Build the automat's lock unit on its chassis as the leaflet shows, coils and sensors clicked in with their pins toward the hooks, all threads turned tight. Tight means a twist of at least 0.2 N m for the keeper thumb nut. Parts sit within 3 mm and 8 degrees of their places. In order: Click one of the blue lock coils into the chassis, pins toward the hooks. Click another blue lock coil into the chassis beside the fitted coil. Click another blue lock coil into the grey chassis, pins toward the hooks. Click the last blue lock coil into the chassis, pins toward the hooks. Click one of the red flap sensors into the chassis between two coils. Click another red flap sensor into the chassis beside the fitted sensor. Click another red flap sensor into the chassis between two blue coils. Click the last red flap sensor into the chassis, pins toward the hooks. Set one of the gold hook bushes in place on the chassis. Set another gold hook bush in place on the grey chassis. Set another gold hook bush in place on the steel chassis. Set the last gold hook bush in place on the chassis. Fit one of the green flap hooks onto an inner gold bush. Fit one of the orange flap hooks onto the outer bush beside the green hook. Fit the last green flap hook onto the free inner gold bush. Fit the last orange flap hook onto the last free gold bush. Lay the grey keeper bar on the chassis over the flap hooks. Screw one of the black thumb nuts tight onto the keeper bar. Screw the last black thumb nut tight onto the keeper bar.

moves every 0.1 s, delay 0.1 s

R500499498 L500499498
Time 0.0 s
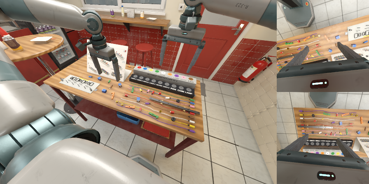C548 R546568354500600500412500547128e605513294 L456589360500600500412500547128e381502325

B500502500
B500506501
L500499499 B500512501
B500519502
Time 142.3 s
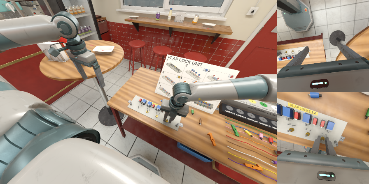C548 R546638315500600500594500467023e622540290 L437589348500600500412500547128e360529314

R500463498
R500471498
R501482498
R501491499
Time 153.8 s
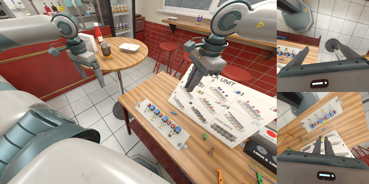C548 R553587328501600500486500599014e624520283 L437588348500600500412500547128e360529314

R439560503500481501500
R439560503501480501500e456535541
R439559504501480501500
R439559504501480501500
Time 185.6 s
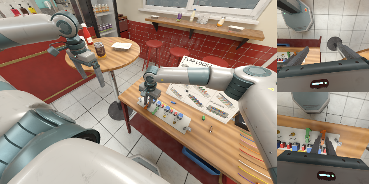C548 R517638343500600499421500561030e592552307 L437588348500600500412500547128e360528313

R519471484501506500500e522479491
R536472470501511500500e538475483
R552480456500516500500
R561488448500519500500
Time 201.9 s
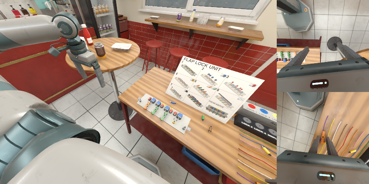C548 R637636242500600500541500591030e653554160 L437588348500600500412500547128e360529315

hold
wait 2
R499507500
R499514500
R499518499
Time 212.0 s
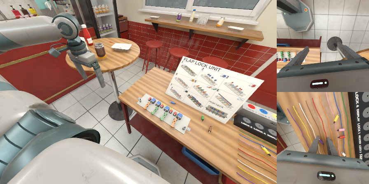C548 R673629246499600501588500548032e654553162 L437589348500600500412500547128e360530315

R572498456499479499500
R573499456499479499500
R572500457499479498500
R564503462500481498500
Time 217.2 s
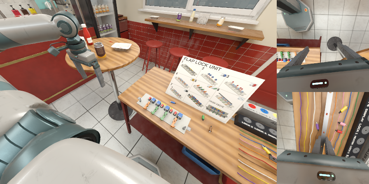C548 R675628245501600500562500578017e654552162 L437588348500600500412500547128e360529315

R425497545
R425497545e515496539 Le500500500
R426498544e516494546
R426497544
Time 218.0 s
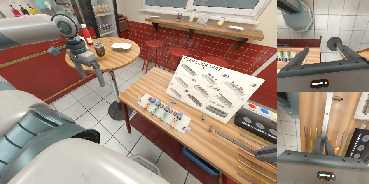C548 R632627271501600500562500578017e663550193 L437588348500600500412500547128e360529314

R426497543e502493588
R426497543e497493591
R426497544
R426497544
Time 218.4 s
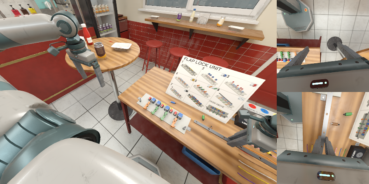C548 R606627287501600500562500578017e663548221 L437588348500600500412500547128e360529314

R427497543
R427497543e470499592
R427497543e462498591
R427497543e457497587
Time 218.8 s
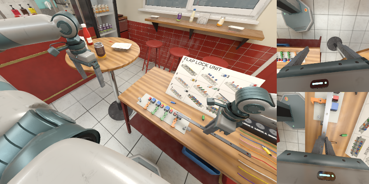C548 R586626299500600500562500578017e654547251 L437588348500600500412500547128e360529314

R427496543e452497582
R427497543
R427498543
R427497543
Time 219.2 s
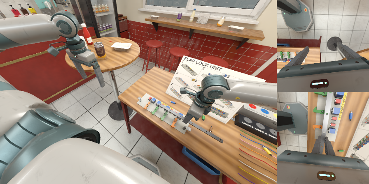C548 R563625313500600499562500578017e638547276 L437588348500600500412500547128e360529314

R429498541501499501500
R437502537
R448506531e452505538
R466510520
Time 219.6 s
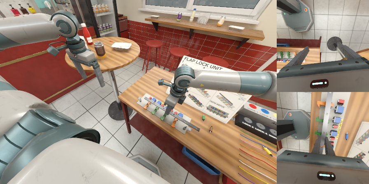C548 R540626326500600499561500579017e620548293 L437588348500600500412500547128e360528313

R482513511
R494511503
R499508500
R500504499
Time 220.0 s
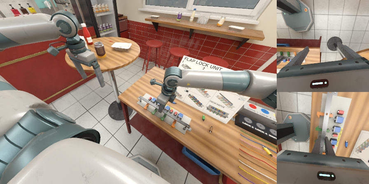C548 R537630328500600500561500579017e615551296 L437588348500600500412500547128e360528313

hold
hold
hold
hold
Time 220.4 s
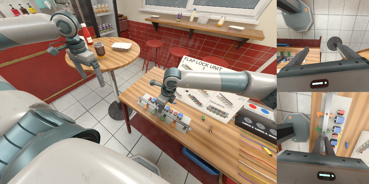C548 R537631328500600500561500579017e615551296 L437588348500600500412500547128e360528313

hold
hold
R501498498
R502498498
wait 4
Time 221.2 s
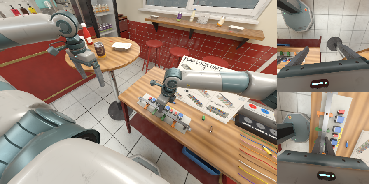C548 R537631328500600500561500579017e615551296 L437588348500600500412500547128e360528313

R500499499
R498501500
R498503500
R498504500
R499505499
R500506499
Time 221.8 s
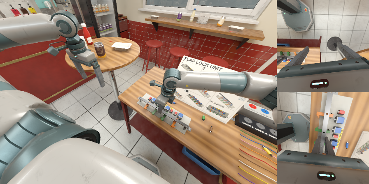C548 R537632328500600500561500579017e615552297 L437588348500600500412500547128e360528313

R500506499
R500506499
R500506498
R501506498
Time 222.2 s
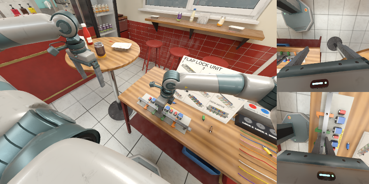C548 R536635328500600500561500579017e615554297 L437588348500600500412500547128e360528313

R501505498
R501503499
hold
hold
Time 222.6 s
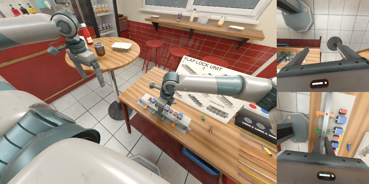C548 R537636328500600500561500579017e615555297 L437588348500600500412500547128e360528313

hold
R500500499500500500510
R500500499500500500508
hold
hold
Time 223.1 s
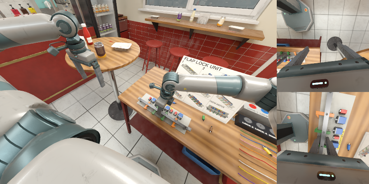C548 R536637328500600500561500579025e614555297 L437588348500600500412500547128e360528314

hold
hold
R502489497
R507480493500500500516
R521475482501499500500
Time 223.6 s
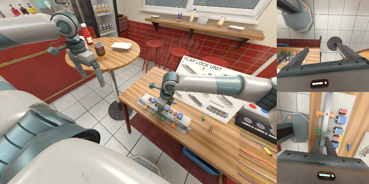C548 R537634328500600500561500579030e615554296 L437588348500600500412500547128e360528313

R537477469500498500500
R552484457500497500500
R561491450
R565496446500497500500e560495440
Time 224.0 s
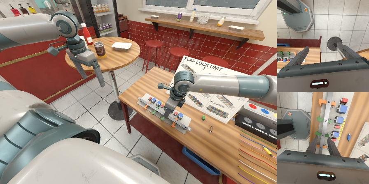C548 R551629317500600501559500581041e629550286 L437588348500600500412500547128e360528314

R566499445499497500500e557495435
R566499444499497500500e555495428
R566499444499497500500e551496422
R567500444499497500500
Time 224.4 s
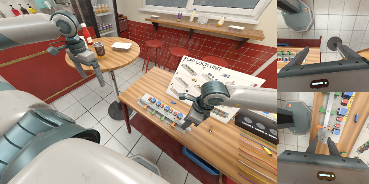C548 R572629300499600501557500582041e648548264 L437588348500600500412500547128e360529314

R567500445500497500500
R566499445500497499500
R566499445499497499500e529499401
R566499444499497499500
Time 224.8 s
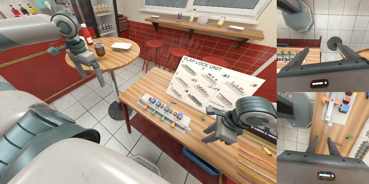C548 R595629282499600501553500585041e661549234 L437588348500600500412500547128e359529314

R566500445499497499500
R566500445500497499500
R566500445500497499500
R566500445499497500500
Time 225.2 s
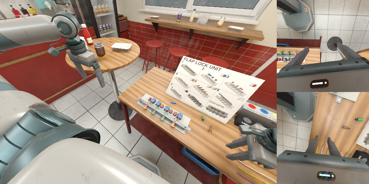C548 R614629267499600501551499586041e664550199 L437588348500600500412500547128e359530314

R566500444499497500500
R566500445499497499500
R566499445500497499500
R566499445500497499500e469507428
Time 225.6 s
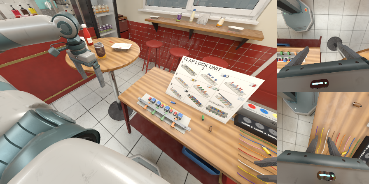C548 R638629249499600501548500588041e657552169 L437588348500600500412500547128e360529315

R566499445500497499500e468507436
R566499445500497499500e469509447
R565499445499497499500e472508454
R565500445499497499500e475506462
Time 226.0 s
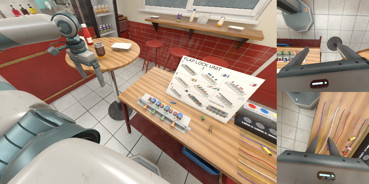C548 R656629234499600501545500589041e648554150 L437588348500600500412500547128e360529315

R565500446499497499500e478506469
R566500446500497499500e482504476
R566499446500497499500e486502482
R566499446500497499500e490503488
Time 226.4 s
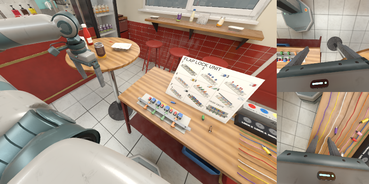C548 R677629217499600501542500591041e641556141 L437588348500600500412500547128e360529315

R565500447499497499500
R558504452499497499500
R549508460
R533512474499498498500
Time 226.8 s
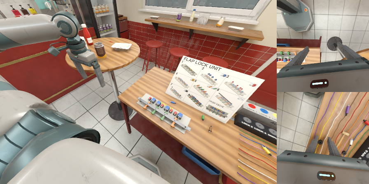C548 R696630202498600501540500592041e640556139 L437588348500600500412500547128e360529315

R518513486
R507512496
R502508499
hold
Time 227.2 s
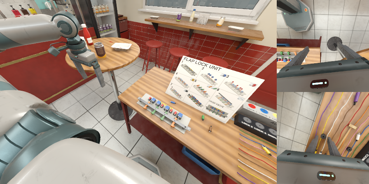C548 R701634198500600500539500592041e641556140 L437588348500600500412500547128e360529315

R499502500
hold
hold
hold
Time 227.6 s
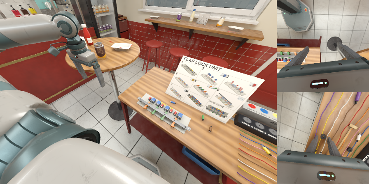C548 R701635199500600500539500592041e641556140 L437588348500600500412500547128e360529315

hold
hold
hold
R498498500
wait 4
R499506500
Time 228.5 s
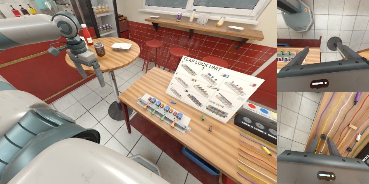C548 R701635199500600500539500592041e641556140 L437588348500600500412500547128e360529315

R498513501e501505502
R498518501e502505503
R499517501e502502502
R499512500e501501502
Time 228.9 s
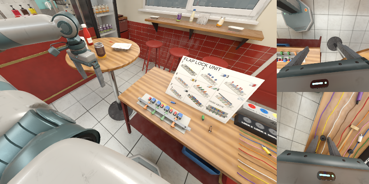C548 R700640199500600500539500592041e641557141 L437588348500600500412500547128e360529315

R499507500e501500501
hold
R499501499
hold
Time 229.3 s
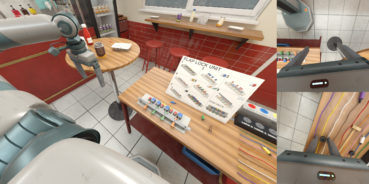C548 R700641199500600500539500592041e641556141 L437588348500600500412500547128e360529315

R499499500501500500460
hold
hold
R499499499500500500500
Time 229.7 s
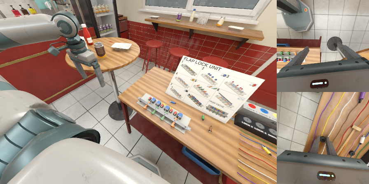C548 R700641199500600500539500592026e641556141 L437588348500600500412500547128e360529315

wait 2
R499488500
R498477501500499500500
R489464508500494500500
R476458518500487500500
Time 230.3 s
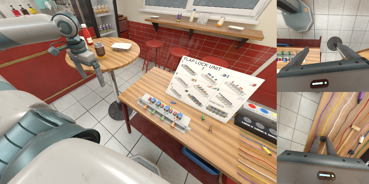C548 R700638199500600500538500592026e640556140 L437588348500600500412500547128e360529315

R459464532500477500500e498500498
R445476543500469500500e500501500
R437487550500464500500e504501505
R433494553500462501500e509500511
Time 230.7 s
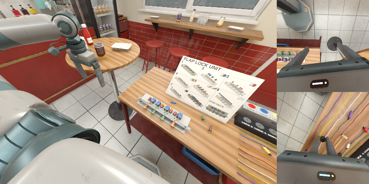C548 R688628209501600500515500599026e640556139 L437588348500600500412500547128e360529315

R431496554500461501500
R431497554500461501500
R430497554500460501500
R430497554500460501500
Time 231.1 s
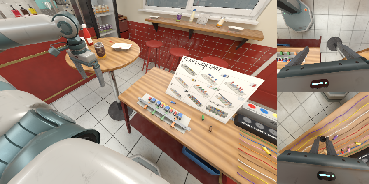C548 R667627226501600500473501596026e645555146 L437588348500600500412500547128e360529315

R430498554500460502500
R431498554500461502500
R431498554500461501500
R431498555501461501500
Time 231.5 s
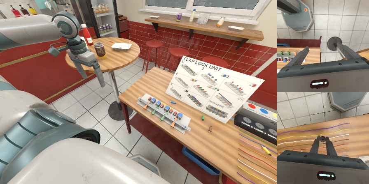C548 R645626243501600500435501576026e654552162 L437588348500600500412500547128e360529315

R430497554501461501500e529491582 Le500501500
R431497554500461501500
R431497554500461501500
R432497553500461501500
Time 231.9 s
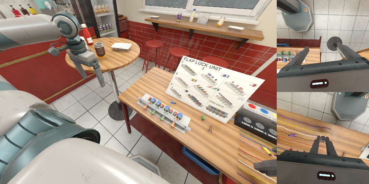C548 R624625260501600500409501542026e663549189 L437588348500600500412500547128e360529314

R431497554500461501500e506489608
R431497553501461501500
R431497553501461501500
R431497553501461501500
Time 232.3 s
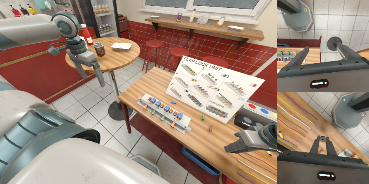C548 R602624277501600500400501500026e663547224 L437588348500600500412500547128e360529314

R432497554500461501500e469494605
R433498553500462500500e462494600
R439501548501465500500e462497585
R448505539501471501500e463503568
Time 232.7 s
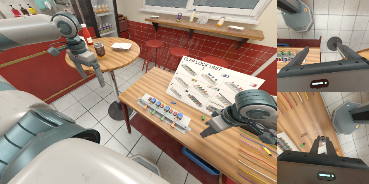C548 R581623294501600499409500459026e652544256 L437588348500600500412500547128e360529314

R465510526501480501500
R481514513
R493513504
R499510500
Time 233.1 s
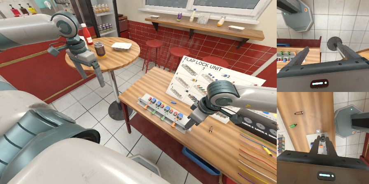C548 R570627302500600500420500440026e646547267 L437588348500600500412500547128e360529314

hold
hold
hold
hold
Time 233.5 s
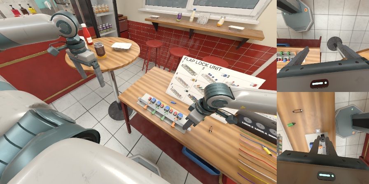C548 R569629302500600500420500440026e645548267 L437588348500600500412500547128e360529314

hold
hold
R500499499
hold
R501499499
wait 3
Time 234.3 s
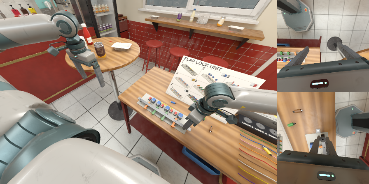C548 R570629303500600500420500440026e645548267 L437588348500600500412500547128e360529314

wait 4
R500501498
R501502498
R501504497
R501505498
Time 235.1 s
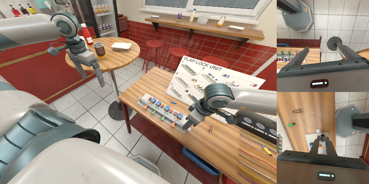C548 R570630302500600500420500440026e646549267 L437588348500600500412500547128e360529314

R501507498
R500507499
R500507499
R500505499
